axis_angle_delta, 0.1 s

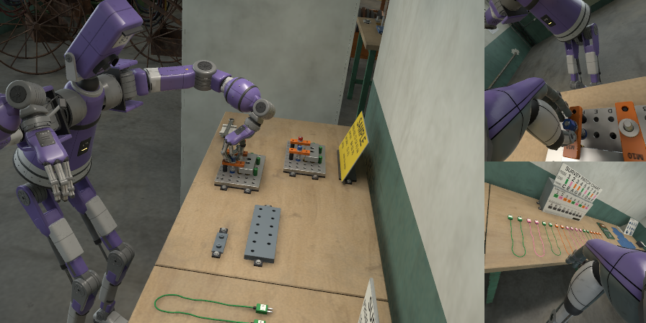R 375 -406 319, 0 0 -100, 92 -38 0, 96, tips 15 -12 123, 21 106 124, 4 106 125, -13 107 122. L 467 338 88, 0 1 -100, 64 77 1, 24, tips 15 -27 124, 23 -66 125, 6 -66 125, -10 -42 60. Base. Camera 1193 -1091 954, -38 79 -48, 88 47 7

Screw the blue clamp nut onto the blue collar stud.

right position: 0.0 0.0 0.0; thumb: 0.0 0.0 0.0
left position: 0.0 0.1 0.0; rotation: -0.03 -0.01 1.00 25.5; gripper: 2.5; thumb: 0.0 0.0 0.0; index: 0.0 -0.1 0.0; middle: 0.0 0.0 0.0; ring: 0.0 0.1 0.5
base: 0.0 0.0 0.0
